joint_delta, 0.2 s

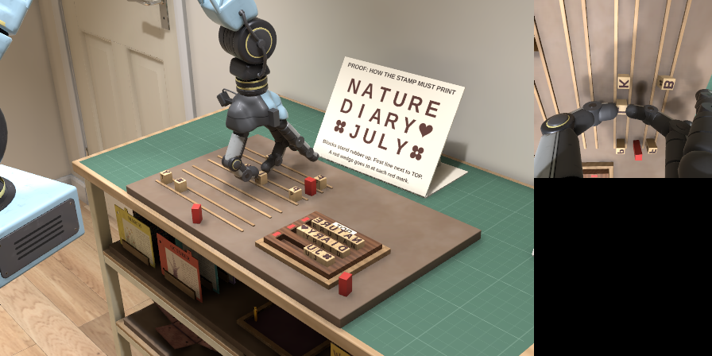R joints 1 37 -13 118 16 25 -9, 629 -123 40, 3 -2 -100, 95 -30 4, 11, tips 0 -20 157, 30 119 162, 0 14 159, -30 115 165. Torso joints 541. Camera -443 -854 695, 74 49 -46, 53 -84 -5

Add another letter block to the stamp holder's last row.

R497484494502494513502496t500502500i500495503m500498499r500504497
